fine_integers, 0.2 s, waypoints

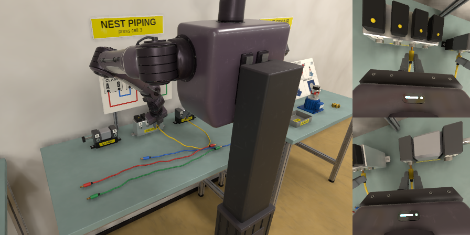R 554 -207 65, 43 23 -87, 0 -97 -26, 12. L 552 -16 65, 44 -23 -87, 0 -97 26, 12. Base. Camera -472 514 702, 75 -48 -46, -54 -84 1
55435,-20657,6470,-28142,837,-6314,1215,55230,-1640,6537,28108,835,6547,1228,0,0,0

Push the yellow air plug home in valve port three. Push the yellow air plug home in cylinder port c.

57322,-20673,6470,-28112,866,-6408,0,57116,-1655,6537,28056,874,6628,39,-59,6,-3
